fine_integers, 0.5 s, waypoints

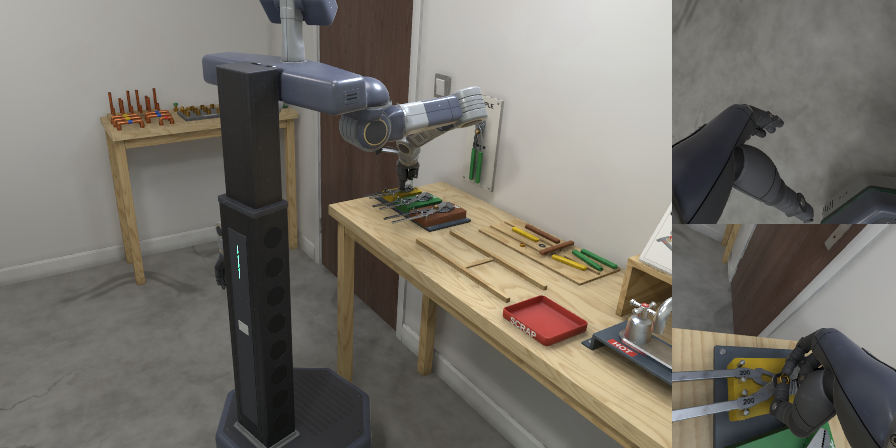R 519 26 895, 2 2 -100, 75 66 3, 3, tips 18 34 106, 19 59 107, 6 45 63, -10 43 56, -22 42 51. L 107 469 495, -9 -47 -88, -15 -87 48, 96, tips 15 12 123, 21 -106 124, 4 -106 125, -13 -107 122, -28 -104 102. Base. Camera -947 -1185 1612, 63 66 -41, 72 -69 0
51860,2552,89455,12952,28459,428,316,1818,3399,10552,1888,5896,10744,638,4533,6255,-1009,4309,5579,-2205,4219,5077,10739,46873,49518,26334,-2243,-700,9600,1506,1204,12307,2109,-10568,12423,399,-10621,12529,-1252,-10689,12155,-2813,-10438,10221,0,0,0

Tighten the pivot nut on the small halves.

51722,2318,89414,24539,19106,391,56,1869,4002,10269,2002,5099,10355,641,4455,6305,-1021,4333,5567,-2168,4219,5068,10743,46846,49534,26343,-2244,-702,9600,1506,1204,12307,2109,-10567,12423,399,-10621,12530,-1253,-10689,12155,-2813,-10437,10222,2,0,5
